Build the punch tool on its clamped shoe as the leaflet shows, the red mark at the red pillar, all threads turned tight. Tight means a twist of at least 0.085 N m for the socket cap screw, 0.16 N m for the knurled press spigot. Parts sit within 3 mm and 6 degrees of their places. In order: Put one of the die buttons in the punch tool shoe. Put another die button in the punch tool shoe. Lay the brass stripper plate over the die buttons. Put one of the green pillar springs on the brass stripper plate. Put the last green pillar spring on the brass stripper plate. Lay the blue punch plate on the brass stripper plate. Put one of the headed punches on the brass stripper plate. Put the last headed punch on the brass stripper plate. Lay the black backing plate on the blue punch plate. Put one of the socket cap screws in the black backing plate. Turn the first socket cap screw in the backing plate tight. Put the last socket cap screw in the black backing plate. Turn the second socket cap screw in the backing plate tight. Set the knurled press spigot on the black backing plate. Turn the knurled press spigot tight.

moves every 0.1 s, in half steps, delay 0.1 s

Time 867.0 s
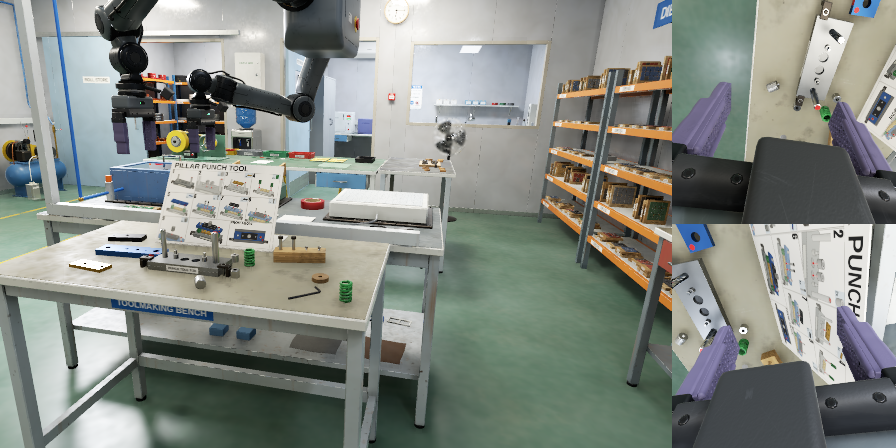C515 R391536607500600500522500598094e466500653 L376529520500600500522500598094e423430473

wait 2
Re490498510
Re482496516
Re481496515
Re481496512
Re480494510
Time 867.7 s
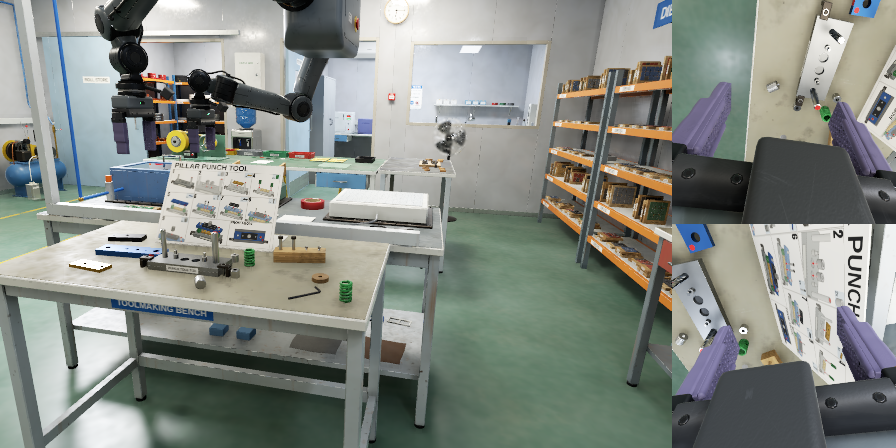C515 R391536607500600500522500598094e463499656 L376529520500600500522500598094e423430473

Re479492512
hold
hold
hold
B500500503
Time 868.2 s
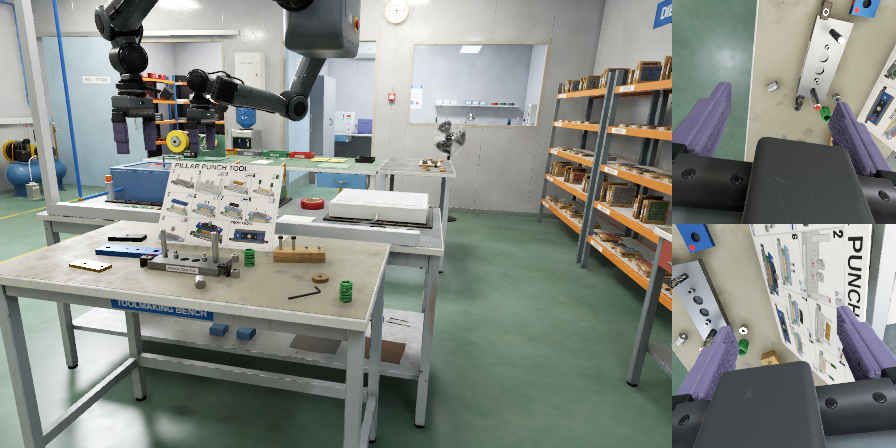C515 R391536607500600500522500598094e459498658 L376529520500600500522500598094e423430473

B500502512
B500504525
B500505538
B500507550
B501508559
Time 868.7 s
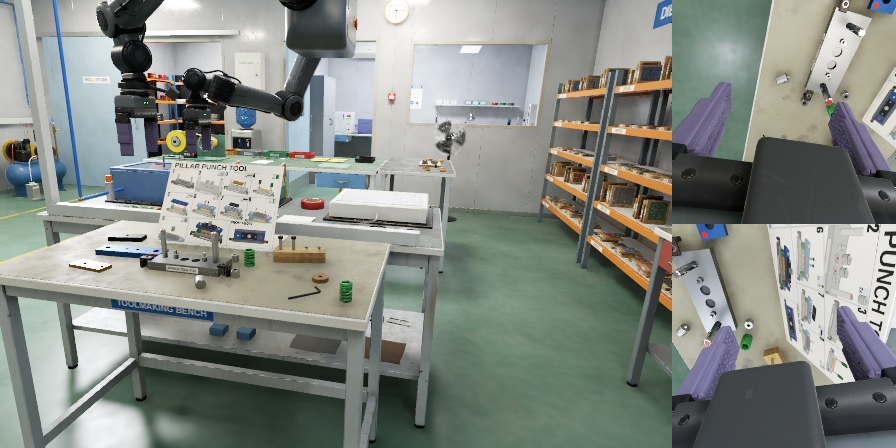C515 R390536596500600500513500599094e455498654 L383529509500600500513500599094e432430467

B501509566
B502510570
B502511572
B502511572
B502510570
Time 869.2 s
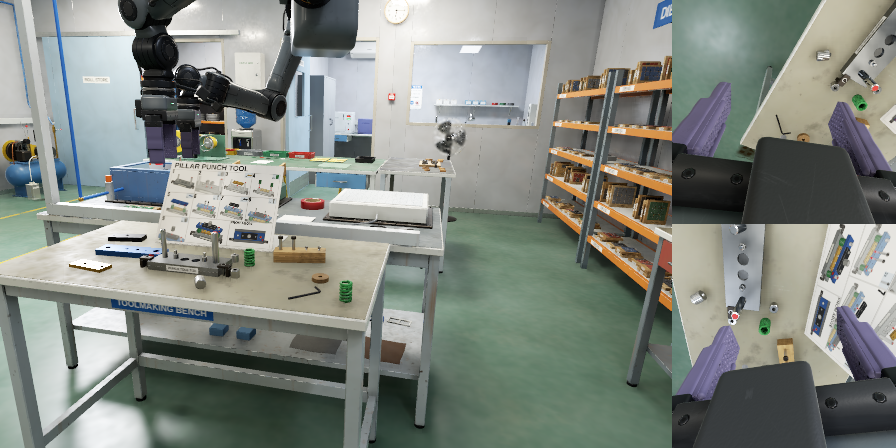C515 R394536565500600500486500599094e442498639 L410529479500600500486500599094e467430452

B502509565
B502507557
B502506547
B502505536
B501503524
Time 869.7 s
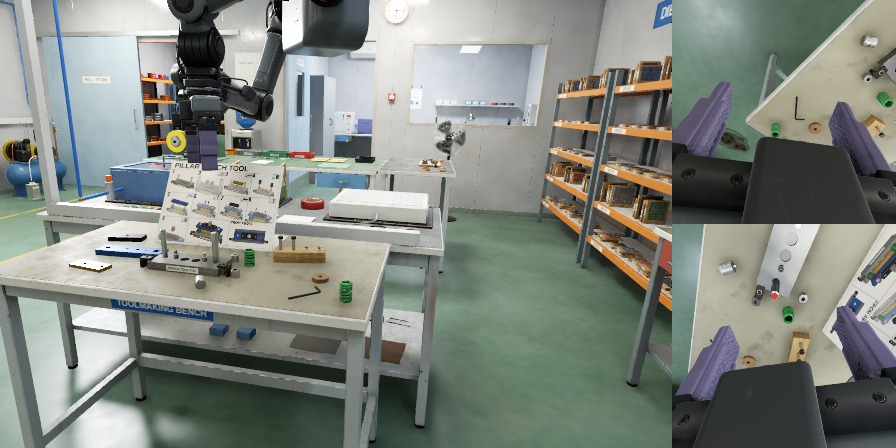C515 R403536541500600500465500594094e433498622 L438529460500600500465500594094e501430447

B500502511
B501501507
B502501515
B503502528
B504504541
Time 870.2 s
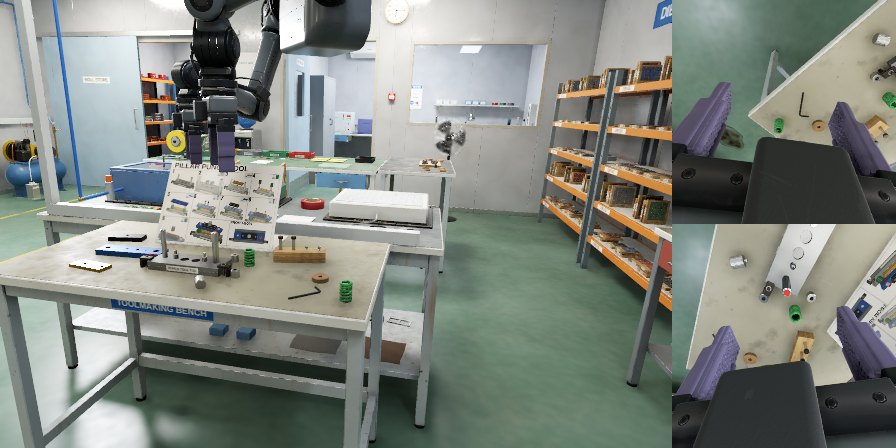C515 R406536535500600500459500591094e431498618 L446529457500600500459500591094e511430447

B506505553
B507506561
B507506567
B507506572
B508507574
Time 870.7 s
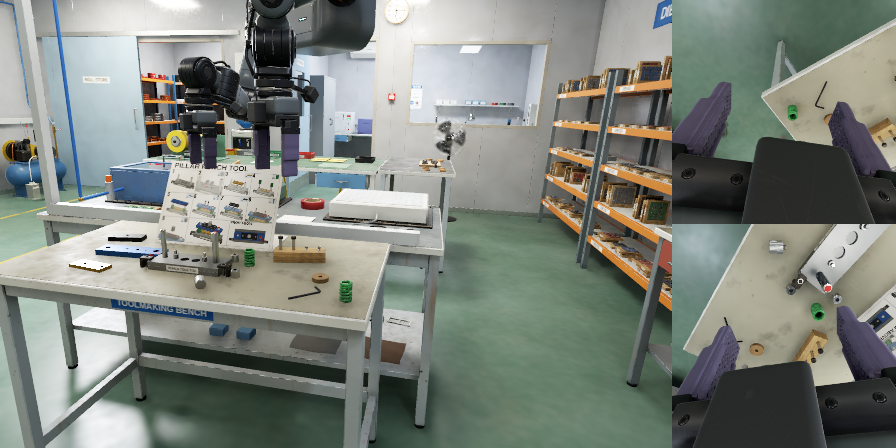C515 R421536512500600500437500578094e424498597 L479529446500600500437500578094e546430453

B508507573
B507506569
B507506564
B506505557
B505504547
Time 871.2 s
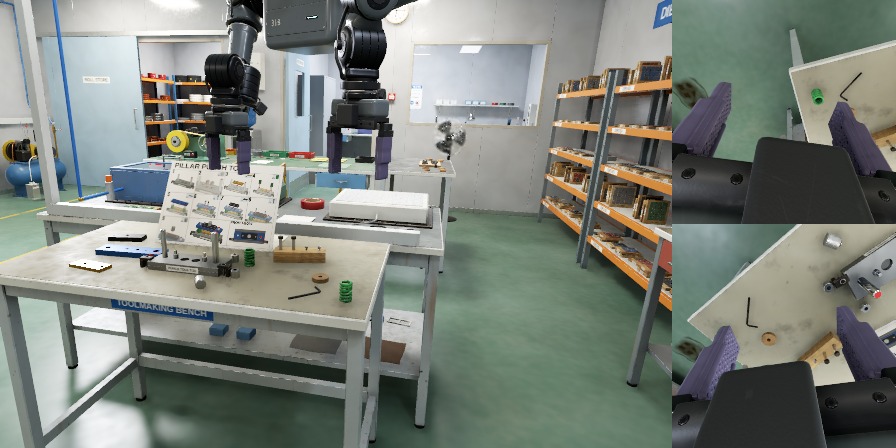C515 R440536494500600500421500561094e423498579 L512529444500600500421500561094e573430465

B504503535
B503502523
B501501511
hold
hold
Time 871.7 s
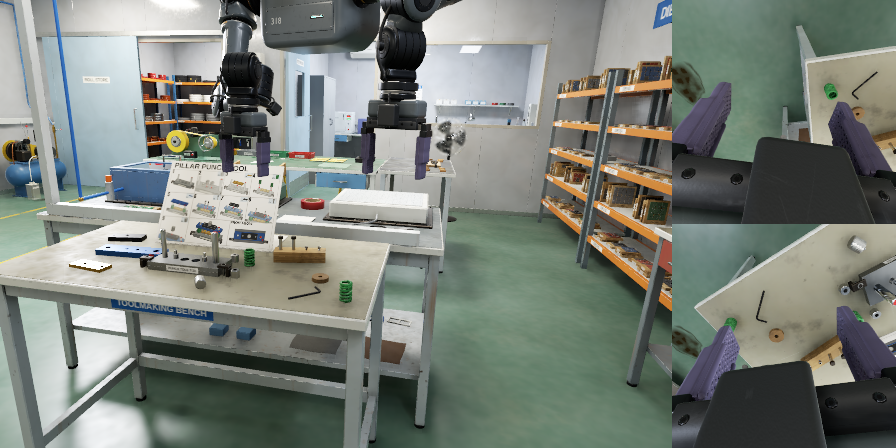C515 R449536488500600500415500553094e424498569 L526529445500600500415500553094e586430474

hold
hold
hold
R500508500e500508500 L500508500e500508500
R500522500e500522500 L500522500e500522500
R500538500e500536500 L499538502e500536500
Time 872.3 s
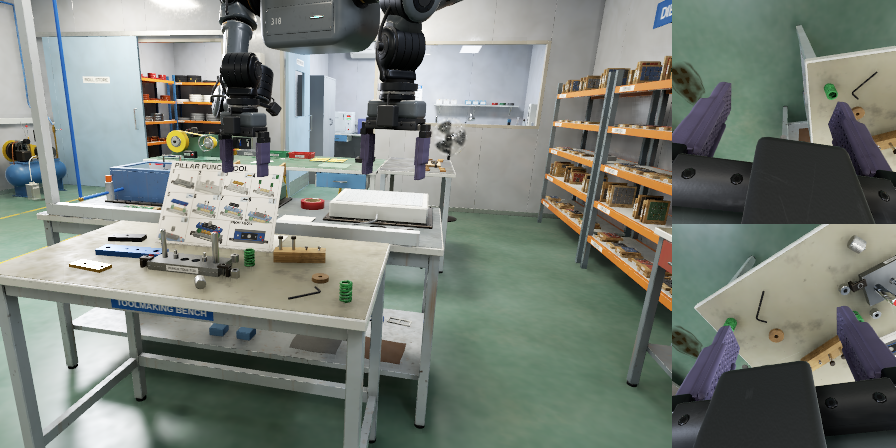C515 R449537488500600500415500553094e424499570 L526529445500600500415500553094e586431474

R500548500e502542501 L500548500e498544499
R500550500e503542502 L500550500e498544499
R500544500e502540501 L500544500e500542500
R500538500e500540500 L500538500e500540500
R500532500e497540498 L500532500e502536501
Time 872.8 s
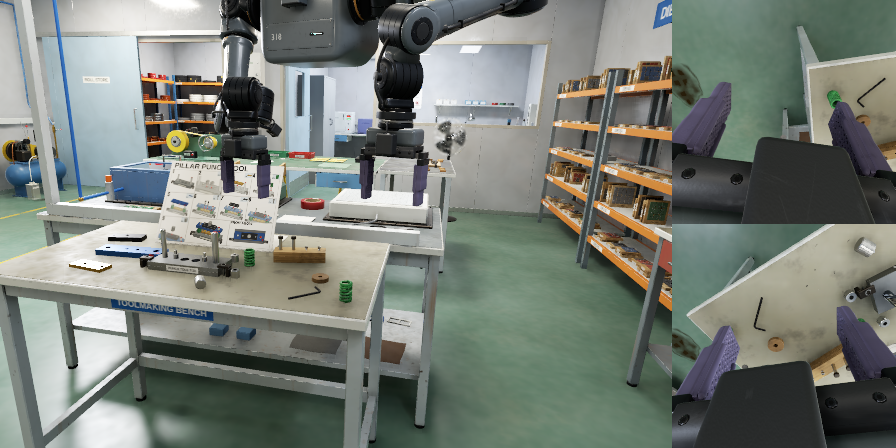C515 R449549488500600500415500553094e424510570 L526542445500600500415500553094e585442474

R500518500e495530497 L500518500e503526502
R498504499
hold
hold
hold
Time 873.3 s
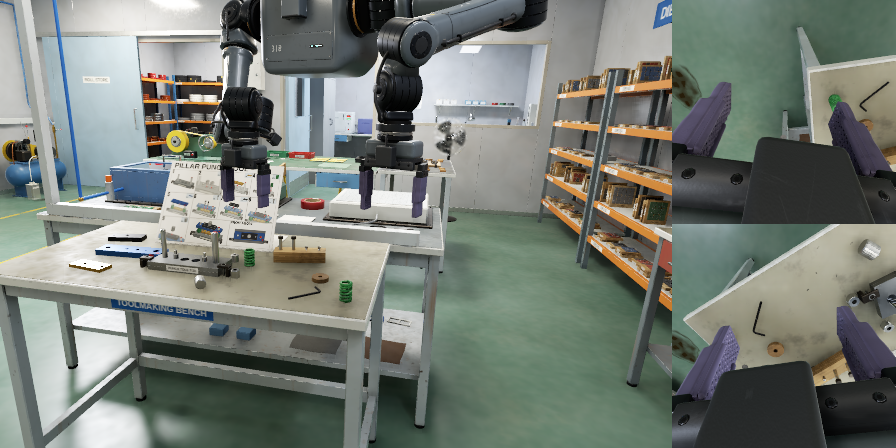C515 R449553488500600500415500553094e423516570 L526546445500600500415500553094e586448474

hold
E491500
E469502
E437503
E404505
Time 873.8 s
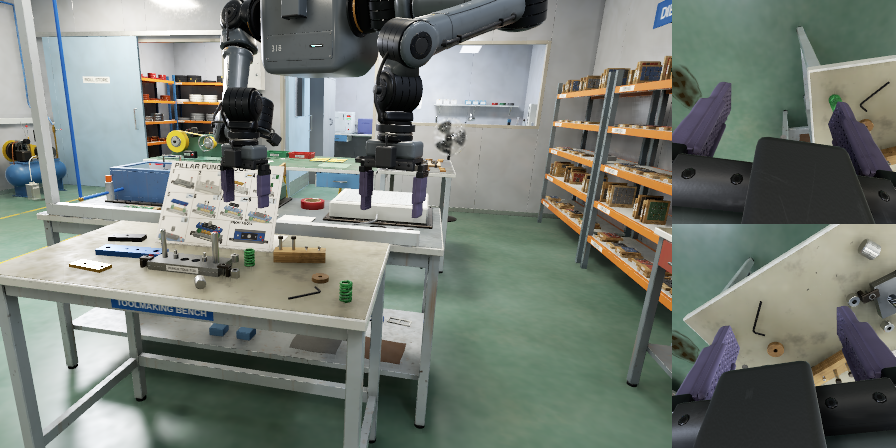C515 R449553488500600500415500553094e424516570 L526546445500600500415500553094e586448474

E378506
E362507
E359507
E369507
E391506
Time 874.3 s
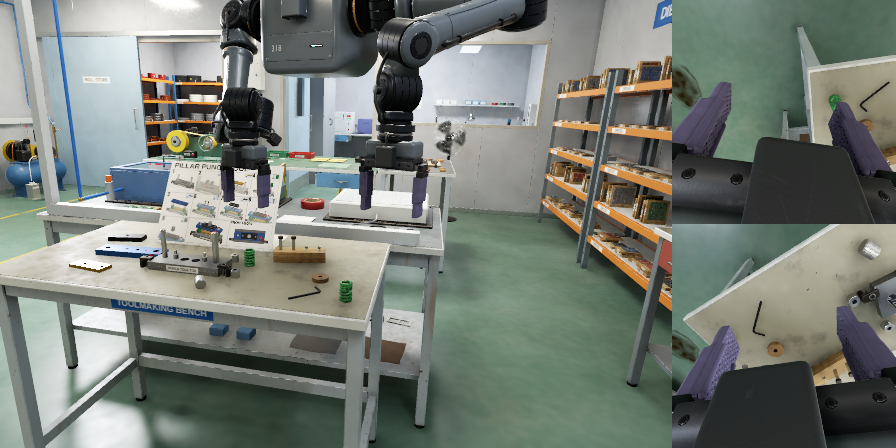C515 R449553488500600500415500553094e424516570 L526546445500600500415500553094e586448474

E423504
hold
hold
hold
hold
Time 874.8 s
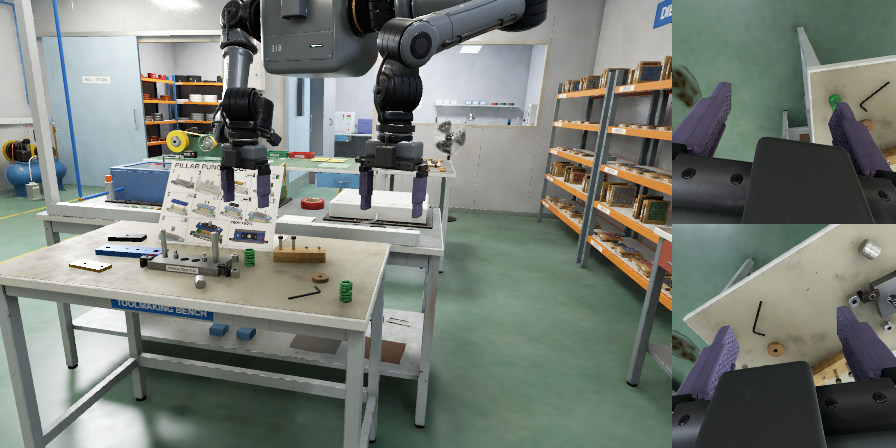C515 R449553488500600500415500553094e424516570 L526546445500600500415500553094e586448474

hold
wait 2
R494514525500506500460
R488528551500514500460
R482540576500520500460
R479548587500524500500
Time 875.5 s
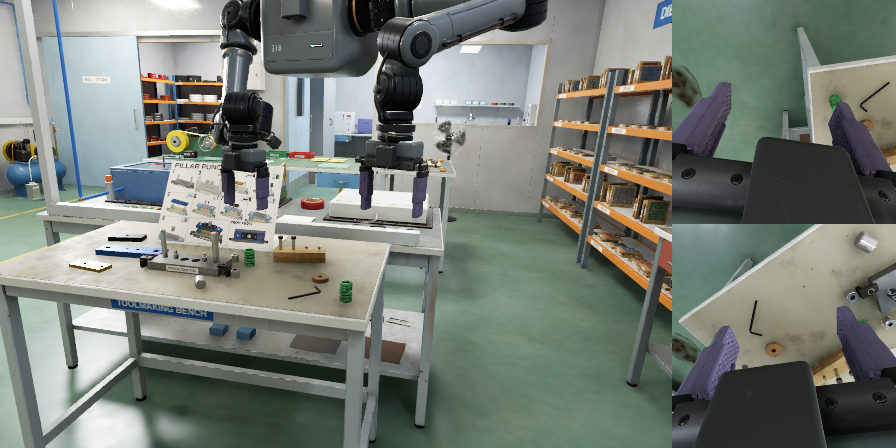C515 R447556493500600500418500557094e421517575 L526546445500600500415500553094e586448474

R476552593500526500460
R477552595500526500469
R477550595500524500500
R476550593502524499500
R476550593503526501500
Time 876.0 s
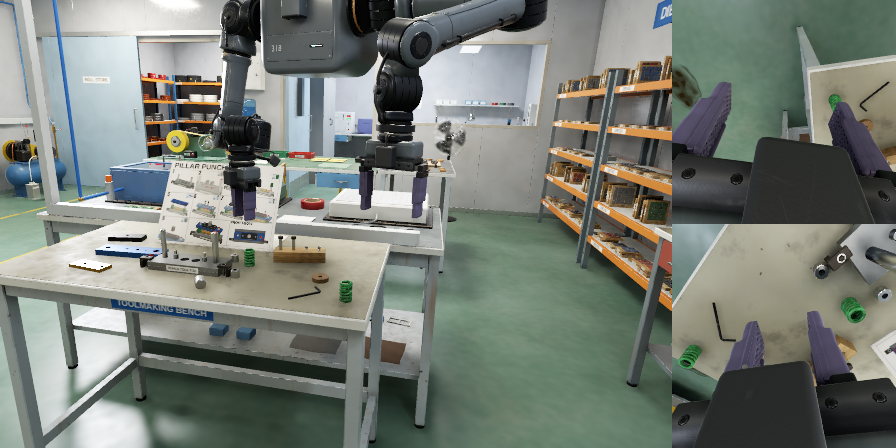C515 R441570519500600499434501575043e414522600 L526546445500600500415500553094e586448474

R478550592501526502500
R478552592500526500500
R478552592500526500500
R479550591500524500500 L500500500
R478548589498524501500
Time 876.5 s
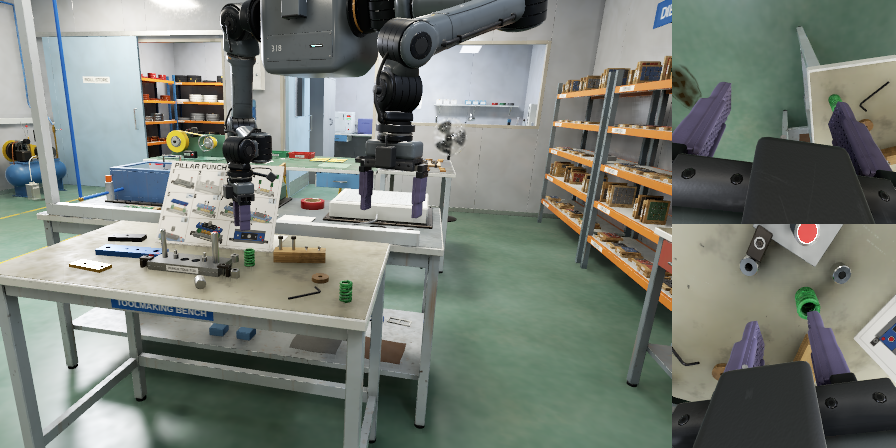C515 R434584545501600500455500589043e422519627 L526546445500600500415500553094e586448474

R482542576501520502500
R485532558501516502500
R488516528
hold
hold
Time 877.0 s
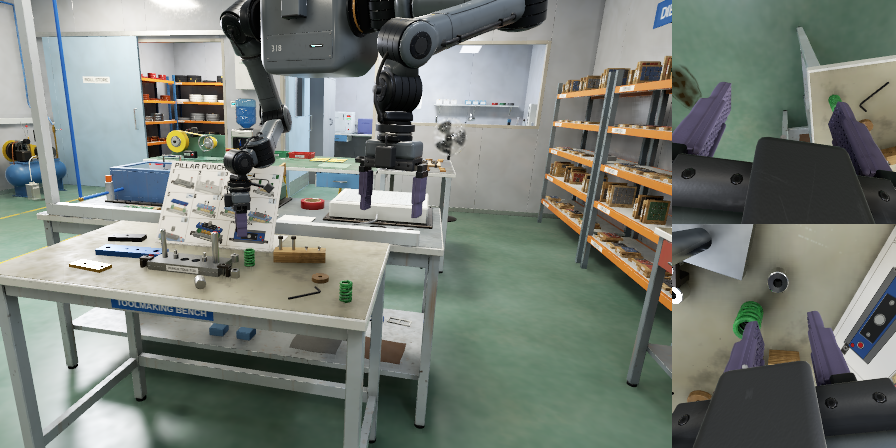C515 R430594563500600500470500595043e448510642 L526546445500600500415500553094e586448474

R499500498
R500504500
R491520496
R482540490
R478554487
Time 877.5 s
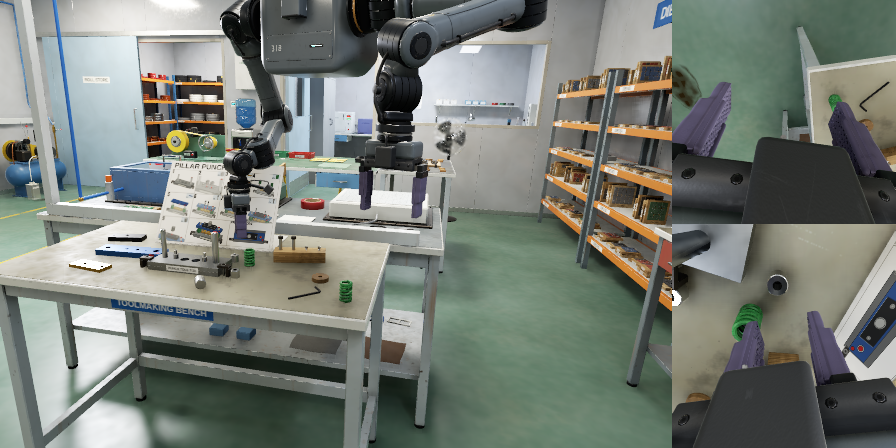C515 R428596562500600500470500595043e449510641 L526546445500600500415500553094e586448474

R477558488
R486550492
R496540498
R498526501
R498514501
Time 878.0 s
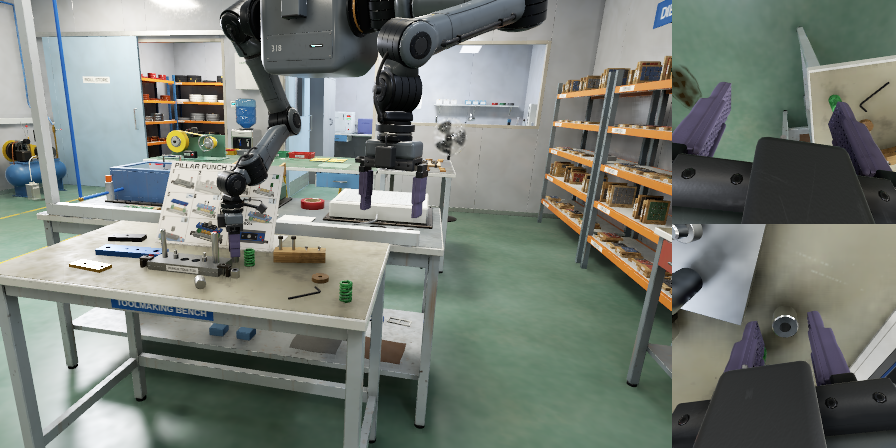C515 R424610560500600500470500595043e456512631 L526546445500600500415500553094e586448474

R500506500
hold
hold
R500500500500500500460
R500500500500500500460
R500500500500500500460
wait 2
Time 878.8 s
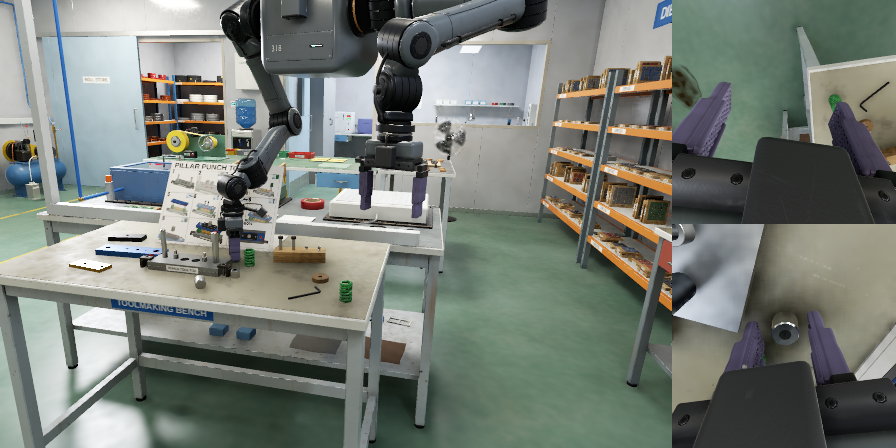C515 R424612560500600500470500595043e456513630 L526546445500600500415500553094e586448474

R500500500500500500471
hold
hold
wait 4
R498478501
R495456499
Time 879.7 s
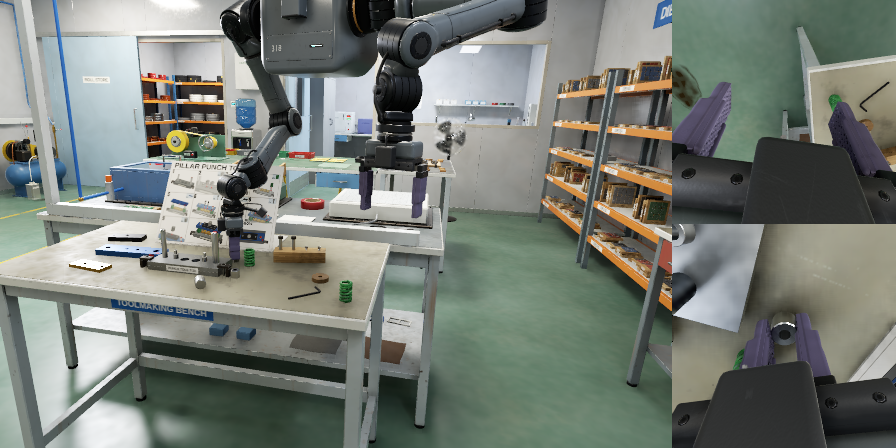C515 R424611560500600500470500595024e457513630 L526546445500600500415500553094e586448474

R472452488500502500500
R447458478
R428472468
R419484464500502500500
R418490463
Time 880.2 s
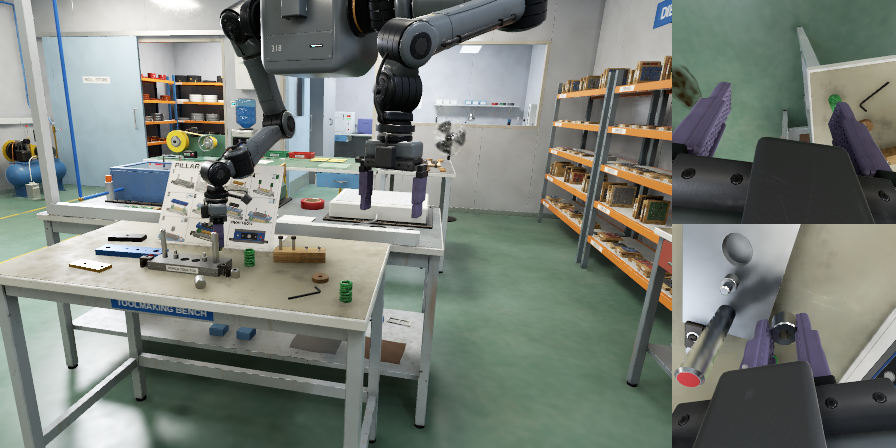C515 R412601555500600500471500596024e451515630 L526546445500600500415500553094e586448474

R419490464500502500500
R430492472
R448492479
R475496489
hold
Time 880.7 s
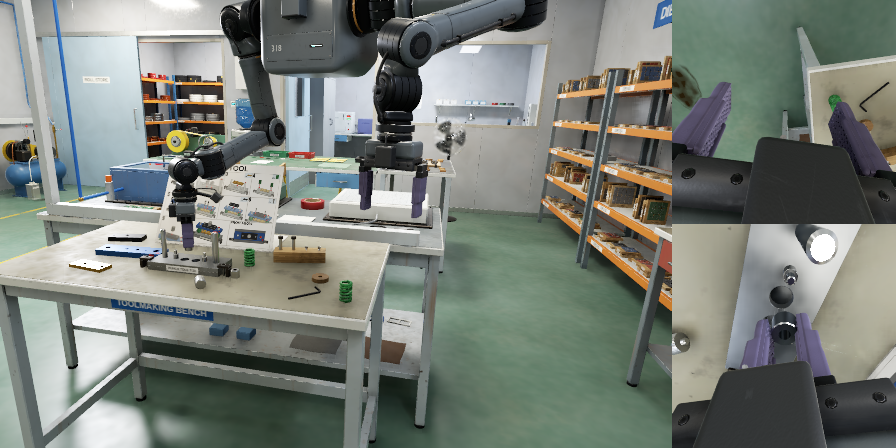C515 R393598546500600500472500596024e443520617 L526546445500600500415500553094e586448474

hold
R490516499
R482532497500502500500
R488534495
R499528498
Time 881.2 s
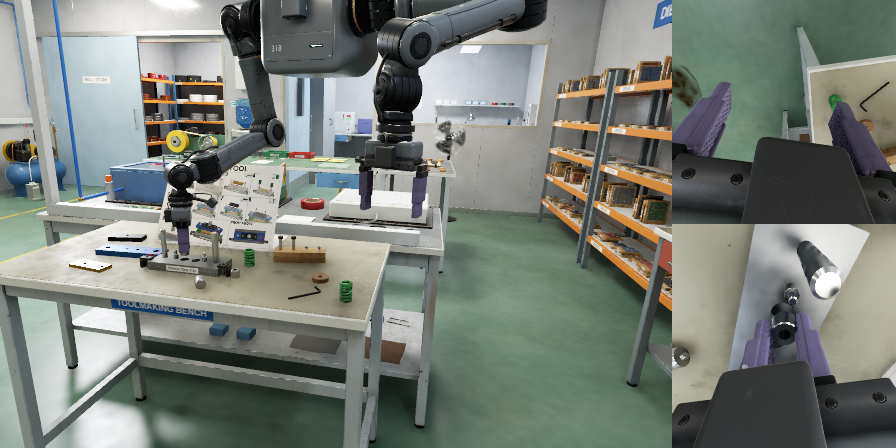C515 R391603546500600500473500596024e443520614 L525546445500600500415500553094e586448474

R500520500
R500516500
R500514500
R500510500
R500506500
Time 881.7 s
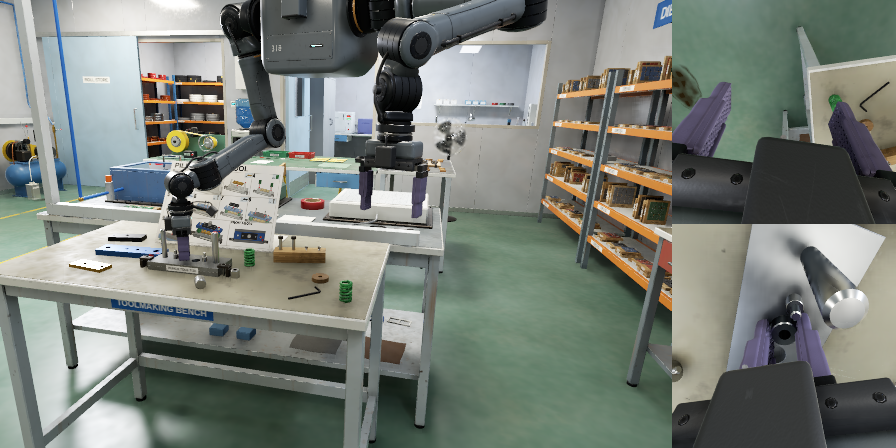C515 R391608546500600500473500596024e444521610 L526546445500600500415500553094e586448474

hold
hold
R500502500500500500510
hold
hold
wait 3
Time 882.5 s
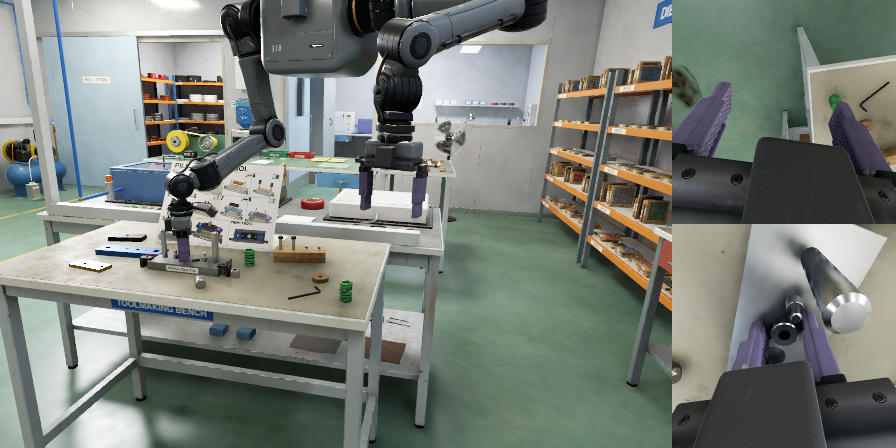C515 R391609546500600500473500596034e444521610 L526546445500600500415500553094e586448474

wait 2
R500484500
R502456499
R506430499500502500509
R511414496500504500500
R523410488500508500500
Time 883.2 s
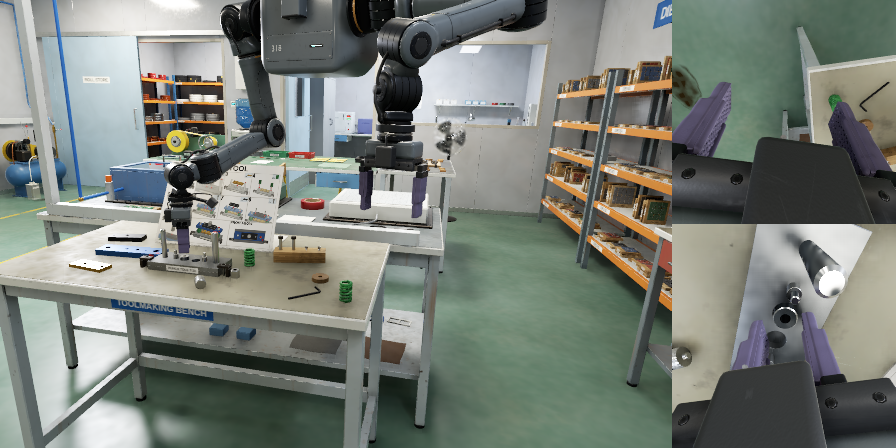C515 R391600546500600500473500596034e443520615 L526546445500600500415500553094e586448474

R539414484502512499500
R557428478502518499500
R572450469500524500500
R585472464499526498500
R591490462501528497500
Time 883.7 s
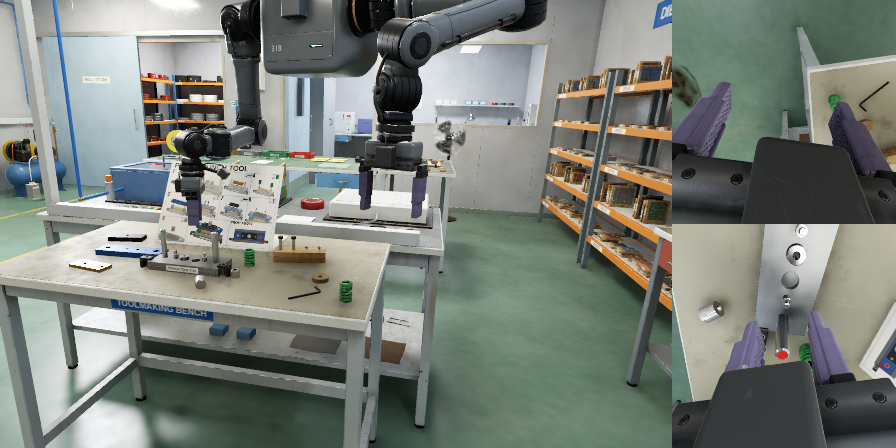C515 R404579540499600500487500599043e426520625 L525546445500600500415500553094e586448474

R594502463502530499500
R591510462500530500500
R582530466499526498500
R569554471499520498500
R549564480500514500500
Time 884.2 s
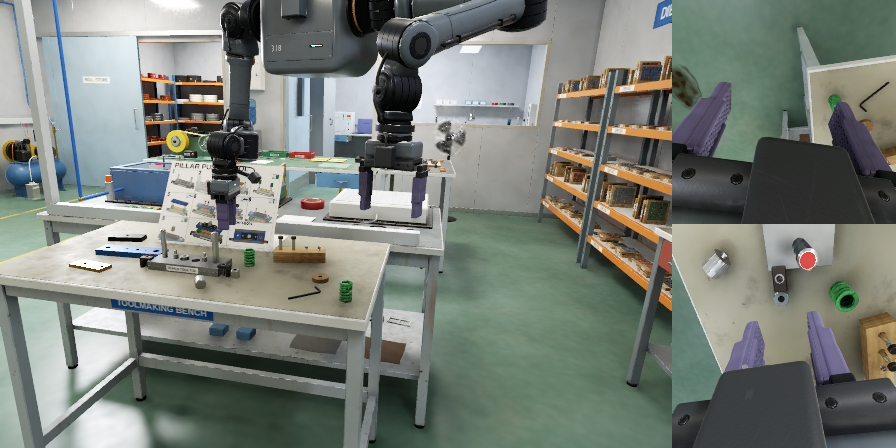C515 R429581530500600500514500599043e420521615 L525546445500600500415500553094e586448474

R526560489500510500500
R511542496
R504518500
R500502500
hold
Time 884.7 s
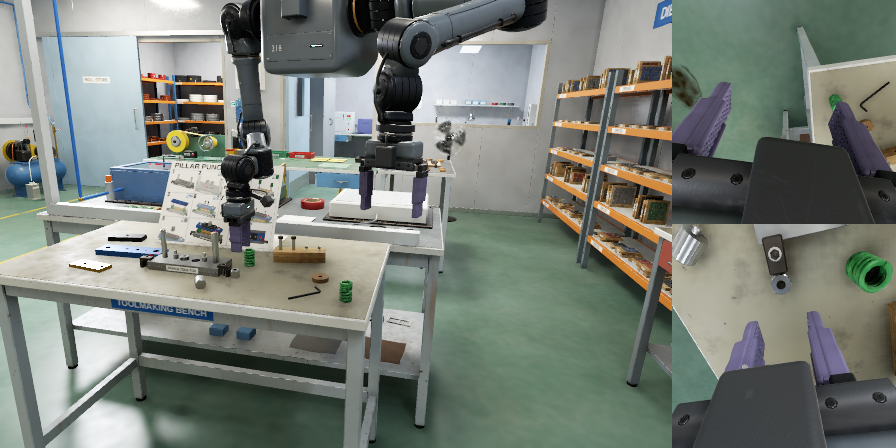C515 R436594527500600500522500598043e433522611 L526546445500600500415500553094e586448474

hold
R492520502
R482542506
R481554507
R480558505
